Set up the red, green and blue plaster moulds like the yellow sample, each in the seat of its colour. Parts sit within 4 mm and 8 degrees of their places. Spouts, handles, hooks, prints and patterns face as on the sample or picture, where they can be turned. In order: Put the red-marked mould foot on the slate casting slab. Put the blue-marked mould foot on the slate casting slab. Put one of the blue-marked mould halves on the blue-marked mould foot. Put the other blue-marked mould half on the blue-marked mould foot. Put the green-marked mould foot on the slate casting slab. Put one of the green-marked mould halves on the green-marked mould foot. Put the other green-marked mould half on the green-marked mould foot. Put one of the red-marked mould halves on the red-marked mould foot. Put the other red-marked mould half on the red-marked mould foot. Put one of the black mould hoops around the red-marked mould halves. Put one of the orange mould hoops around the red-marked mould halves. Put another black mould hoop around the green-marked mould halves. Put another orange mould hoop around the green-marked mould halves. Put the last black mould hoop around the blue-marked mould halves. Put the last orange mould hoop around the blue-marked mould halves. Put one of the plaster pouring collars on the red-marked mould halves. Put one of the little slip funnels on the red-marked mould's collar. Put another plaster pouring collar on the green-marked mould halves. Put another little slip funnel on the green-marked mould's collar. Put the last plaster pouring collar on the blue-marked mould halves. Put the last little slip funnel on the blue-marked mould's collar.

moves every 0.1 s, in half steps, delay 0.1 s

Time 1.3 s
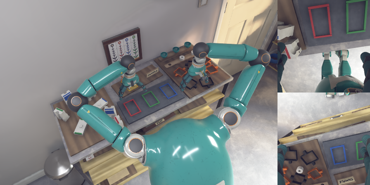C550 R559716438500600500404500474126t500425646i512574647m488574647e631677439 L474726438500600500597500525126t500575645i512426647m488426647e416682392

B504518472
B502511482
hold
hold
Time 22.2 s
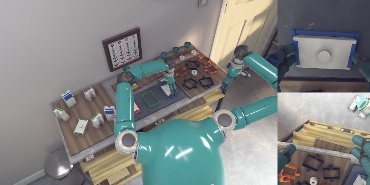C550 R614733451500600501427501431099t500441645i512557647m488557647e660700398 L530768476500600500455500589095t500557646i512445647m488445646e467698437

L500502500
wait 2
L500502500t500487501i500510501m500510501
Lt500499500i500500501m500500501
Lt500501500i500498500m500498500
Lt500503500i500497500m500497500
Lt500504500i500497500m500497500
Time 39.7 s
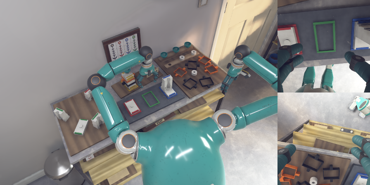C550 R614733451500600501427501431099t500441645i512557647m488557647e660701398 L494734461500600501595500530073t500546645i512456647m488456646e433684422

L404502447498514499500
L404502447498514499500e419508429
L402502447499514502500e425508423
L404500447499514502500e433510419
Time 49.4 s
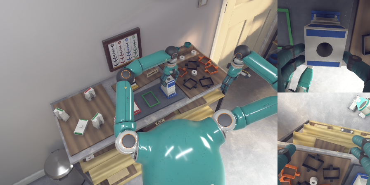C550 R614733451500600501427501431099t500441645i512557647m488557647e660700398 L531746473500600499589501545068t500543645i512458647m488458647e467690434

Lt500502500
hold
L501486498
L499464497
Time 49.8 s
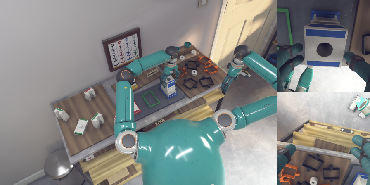C550 R614733451500600501427501431099t500441645i512557647m488557647e660700398 L531746473500600499589501545072t500545645i512456647m488456647e467690434

L489448496
L476448490500502500500
L453458482500504500500
L431468472500508500500
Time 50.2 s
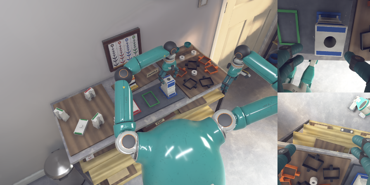C550 R614733451500600501427501431099t500441645i512557647m488557647e660700398 L527736471500600499590501544072t500545645i512456647m488456647e466685432

L413478463500512500500e407480474
L402488459498514499500e399488469
L396496457498514499500e396496464
L396500457500514500500
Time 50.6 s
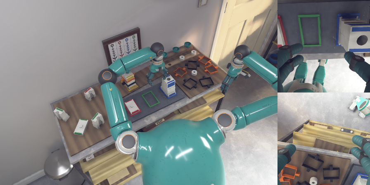C550 R614733451500600501427501431099t500441645i512557647m488557647e660700398 L508731463500600499593500536072t500545645i512456647m488456647e447682427

L396504457500514500500
L396506457497514501500
L396506457497514501500
L397506456500514500500e416512431
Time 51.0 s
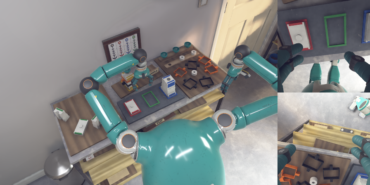C550 R614733451500600501427501431099t500441645i512557647m488557647e660700398 L486732454500600500597500526072t500545645i512456647m488456647e425683416

L397506456500512500500e421512424
L397504456499512502500e428516422
L396506457499514502500e433520418
L396508457498514499500
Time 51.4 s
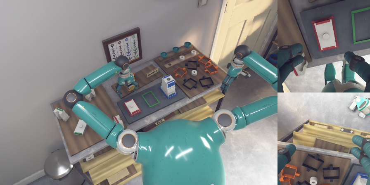C550 R614732451500600501427501431099t500441645i512557647m488557647e660700398 L463734445500600500599500517072t500545645i512456647m488456647e407687400

L394506457498514499500
L397506456499514502500
L397506456499514502500
L396506457500514500500
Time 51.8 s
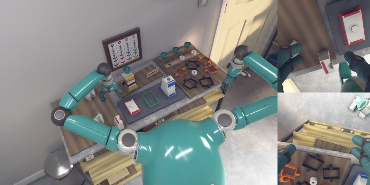C550 R614733451500600501427501431099t500441645i512557647m488557647e660700398 L441735435500600500600500506072t500545645i512456647m488456647e396692381

L394506457500514500500
L394508457500514500500
L399512456499514502500
L402520459499512502500
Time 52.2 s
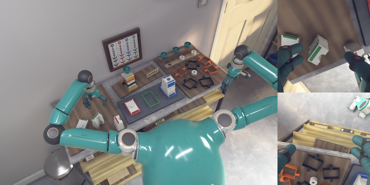C550 R614733451500600501427501431099t500441645i512557647m488557647e660700398 L418737426501600500600499496072t500545645i512456647m488456647e391697361

L408528461500512500500
L417534465500512500500e503516444
L430542469499512502500e502516456
L441552475499510502500
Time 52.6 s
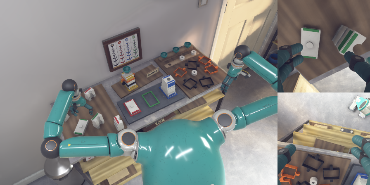C550 R614733451500600501427501431099t500441645i512557647m488557647e660701398 L398744417501600500599499486072t500545645i512456647m488456647e391701344

L453560482500508500500
L469566487502508501500
L482562492501506503500
L491554495
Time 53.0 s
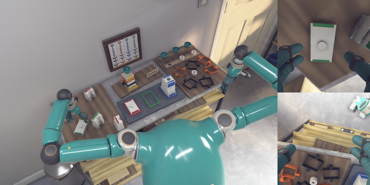C550 R614733451500600501427501431099t500441645i512557647m488557647e660700398 L391756414501600500598500481072t500545645i512456647m488456647e392701340

L496536499
hold
L500502500
L500500500
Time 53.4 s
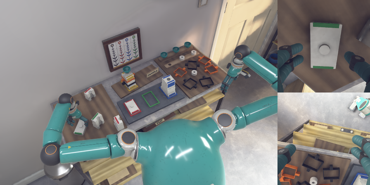C550 R614733451500600501427501431099t500441645i512557647m488557647e660700398 L390763414500600500598500480072t500545645i512456647m488456647e392701339

hold
L500508500
L502524501499502497500
L502532501
L500528500500500500500
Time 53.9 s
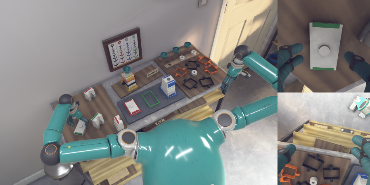C550 R614733451500600501427501431099t500441645i512557647m488557647e660700398 L390765414501600500598499480072t500545645i512456647m488456647e392701339

L500518500
hold
L500502500
hold
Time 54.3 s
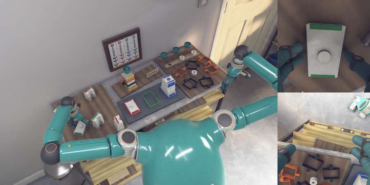C550 R614733451500600501427501431099t500441645i512557647m488557647e660700398 L390769414501600500598499480072t500545645i512456647m488456647e392701340

hold
Lt500495500i500505500m500505500
hold
Lt500495500i500505500m500505500
Lt500495500i500505500m500505500
Lt500495500i500505500m500505500
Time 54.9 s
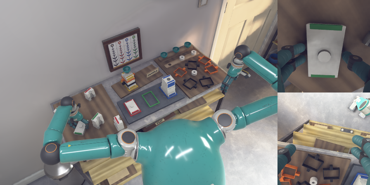C550 R614733451500600501427501431099t500441645i512557647m488557647e660700398 L390769414501600500598499480063t500540645i512461647m488460647e392701340

Lt500495500i500505500m500505500
Lt500501500i500505500m500505500
Lt500499500i500501500m500501500
Lt500490499i500506499m500506499
Lt500480496i500511498m500511498
Lt500476494i500516497m500516497
Li500517496m500517496
Lt500477494i500519496m500519496
L500498500
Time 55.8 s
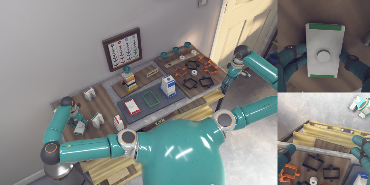C550 R614733451500600501427501431099t500441645i512557647m488557647e660700398 L390769414501600500598499480053t500535645i512465647m488465647e392701340

L500492500
L502482501
L504464501e499506497
L506444502500496500500e499508497
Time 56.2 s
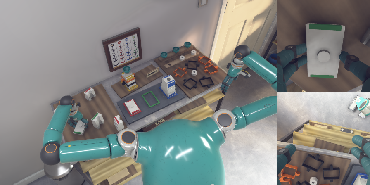C550 R614733451500600501427501431099t500441645i512557647m488557647e660700398 L390767414501600500598499480053t500535645i512465647m488465646e392701340

L511432506500494500500
L516432508500492500500
L525438513500490500500
L531446515500490500500
